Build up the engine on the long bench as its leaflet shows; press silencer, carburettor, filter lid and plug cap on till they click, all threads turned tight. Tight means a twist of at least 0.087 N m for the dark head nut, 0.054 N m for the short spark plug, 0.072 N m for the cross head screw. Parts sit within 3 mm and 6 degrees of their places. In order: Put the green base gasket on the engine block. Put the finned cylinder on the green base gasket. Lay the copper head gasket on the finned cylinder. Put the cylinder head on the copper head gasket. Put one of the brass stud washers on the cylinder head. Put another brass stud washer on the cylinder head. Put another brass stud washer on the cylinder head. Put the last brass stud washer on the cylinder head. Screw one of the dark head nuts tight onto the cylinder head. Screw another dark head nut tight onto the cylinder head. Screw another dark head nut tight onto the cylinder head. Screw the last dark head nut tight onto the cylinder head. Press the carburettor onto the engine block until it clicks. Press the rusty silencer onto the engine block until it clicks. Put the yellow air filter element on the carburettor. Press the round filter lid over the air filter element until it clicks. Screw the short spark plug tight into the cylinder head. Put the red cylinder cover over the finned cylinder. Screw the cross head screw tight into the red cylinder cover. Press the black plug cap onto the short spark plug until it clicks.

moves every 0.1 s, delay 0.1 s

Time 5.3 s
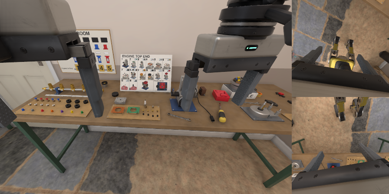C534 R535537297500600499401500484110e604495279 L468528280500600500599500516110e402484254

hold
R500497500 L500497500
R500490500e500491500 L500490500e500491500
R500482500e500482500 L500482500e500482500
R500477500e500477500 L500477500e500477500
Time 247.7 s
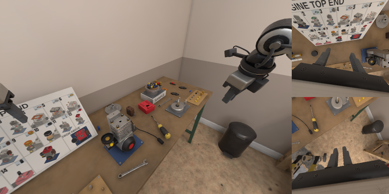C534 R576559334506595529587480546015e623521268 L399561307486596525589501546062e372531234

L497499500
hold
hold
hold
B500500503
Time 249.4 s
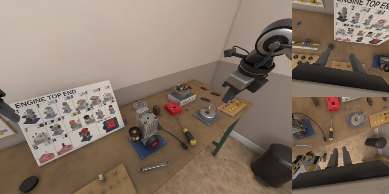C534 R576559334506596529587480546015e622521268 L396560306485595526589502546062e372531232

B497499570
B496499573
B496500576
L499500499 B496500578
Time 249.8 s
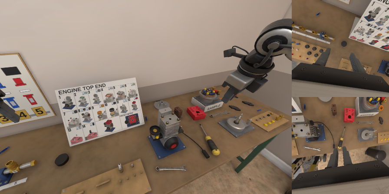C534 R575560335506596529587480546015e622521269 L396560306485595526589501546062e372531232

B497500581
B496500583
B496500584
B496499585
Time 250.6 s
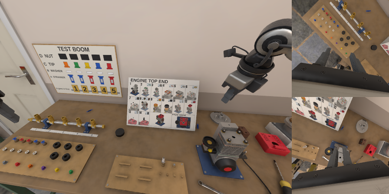C534 R575560335506596529587480546015e622521269 L396560306485595526589501546062e371531232

B496500584
B496500582
B496499580
B497499577
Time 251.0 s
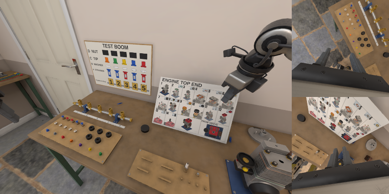C534 R575559335506596529587480546015e622521269 L396560306485595526589501546062e372531232

B497500574
R501500500 B497500571
L500500500 B497500568
B497500564
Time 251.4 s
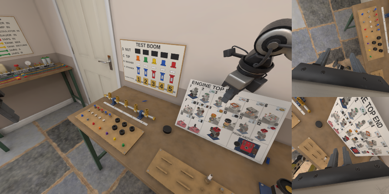C534 R576560335506596529586480546015e622521269 L396560306485595526589501546062e372531232

B497500560
B497500555
B497500551
B498500546
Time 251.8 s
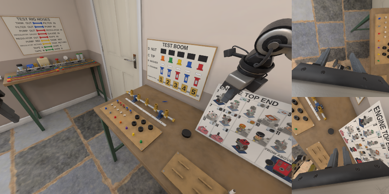C534 R576559335506596529587480546015e622521269 L396560306485595526589501546062e372531232

L501500501 B498500540
R501500500 B499500534
R501500499 B499500529
B499500524
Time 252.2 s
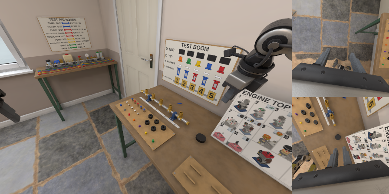C534 R576559335506596529587480546015e622521269 L397560306485595526589501546062e372531232

B499500518
R501500500 L500500501 B499500511
B499500505
L501500500 B497500503
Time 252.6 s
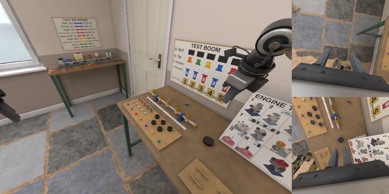C534 R576559334506596529586480546015e623521268 L396560306485595526589501546062e372531232

B492499507
B484499514
B476500520
R499499498 L499499498 B468500526
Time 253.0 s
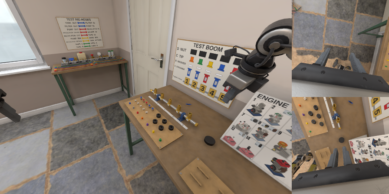C534 R576560334506596529587480546015e622521268 L397560306485596525589502546062e372531232

B461499532
B455498537
B449498542
R500500500 B444498546
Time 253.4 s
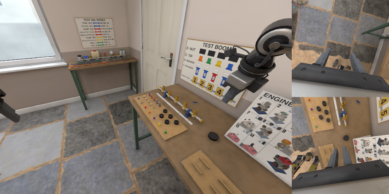C534 R576559334506596529587480546015e622521268 L396560306485596526589502546062e372531232

B439497550
L500500499 B436497553
B433496556
R500500500 B430496557
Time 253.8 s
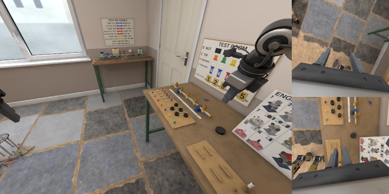C534 R576560335506596529587480546015e622521269 L396560306485595526589501546062e372531232

B429496558
B429496559
L500500500 B430496559
B431497557
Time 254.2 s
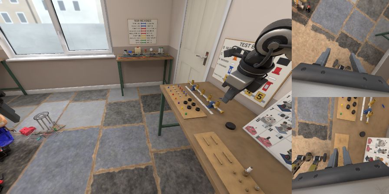C534 R576559335506596529587480546015e622521269 L396560306485595526589501546062e372531232

B433497555
B435497553
B439497550
B444497546
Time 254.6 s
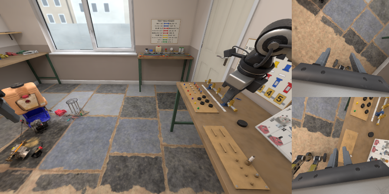C534 R576559335506596529587480546015e622521269 L396560306485595526589501546062e372531232

B450498542
B456499537
B462499532
B468499526
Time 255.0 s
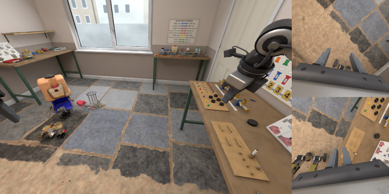C534 R576559335506595529587480546015e622521269 L396560306485595526589501546062e372531232

R501500500 L501500502 B476500520
B484500513
R501501501 B491500507
R501501501 B497500500
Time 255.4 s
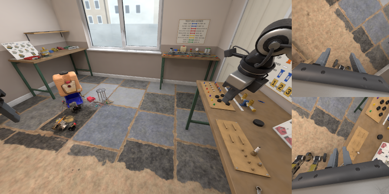C534 R576559334506595529587480546015e622521269 L396560306485595526589501546062e372531233

L501500501 B501500492
B503500484
B503500476
B503500467
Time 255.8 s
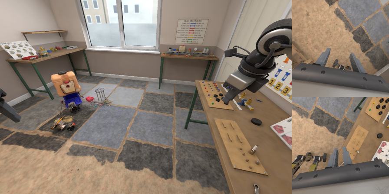C534 R576559334506596529587480546015e623522268 L397560306485595526589501546062e372531232

R501500499 B504500459
L501500501 B505500452
L501500501 B506500446
B506499439
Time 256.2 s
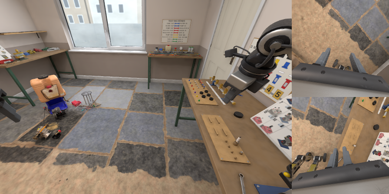C534 R576559334506595529587480546015e623522268 L397560306485595526589501546062e372531233

B507499433
R501500500 B508499429
R501500500 B508500425
L500500501 B508500422
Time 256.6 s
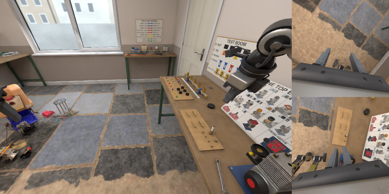C534 R576559334506595529587480546015e623522268 L397560306485595526589502546062e372531233

B509499419
B509499418
B509499418
B509500418
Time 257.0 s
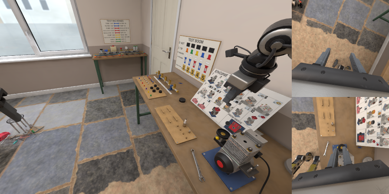C534 R576559334506595529587480546015e623522268 L397560307485596526589502546062e372531233

B509500419
B508499421
B508499425
B508499429
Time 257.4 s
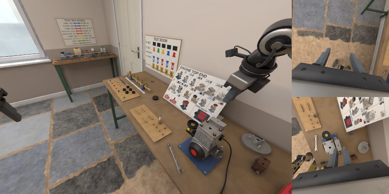C534 R576559334506595529587480546015e623522268 L397560307485596525589502546062e372531233

B508500433
B507500438
B506500445
L500500499 B505499452
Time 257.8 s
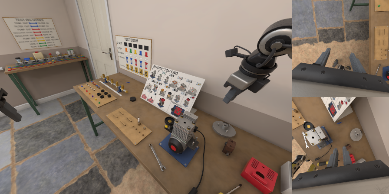C534 R576559334506596529587480546015e623522268 L397560307485596525589502546062e372531233

R499500500 B504500458
B504500466
L499500499 B503500474
B502500483
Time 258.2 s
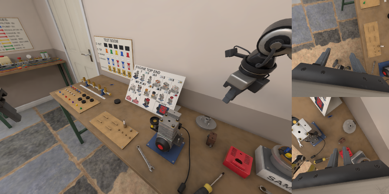C534 R576559334506595529587480546015e623522268 L397560306485595526589502546062e372531233

R499500501 L499500499 B501500491
L499500499
hold
hold
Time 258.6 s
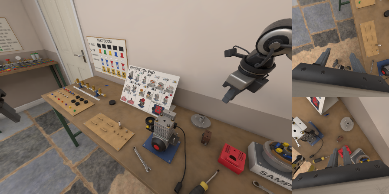C534 R576559334506596529587480546015e622522268 L397560306485595526589502546062e372531232

hold
R502509503500502501500
R503519506500507502500
R505529508499522507500
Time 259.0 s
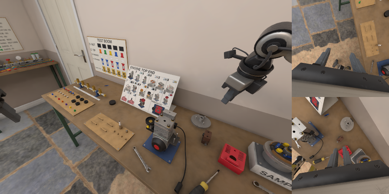C534 R576562335506596529588481544015e623522269 L397560306485595526589501546062e372531232

R505534509498538512500
R505535508497547514500
R504532507497550513500
R503529506497551512500e497500507
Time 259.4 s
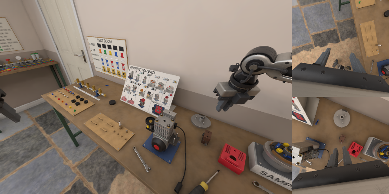C534 R579576339505597522599498489015e622525271 L397560306485595526589502546062e372531232

R503527505497551511540e496499508
R503526504497551510540e496501508
R502527504496551509540e495502510
R502527505496552508518e494502511
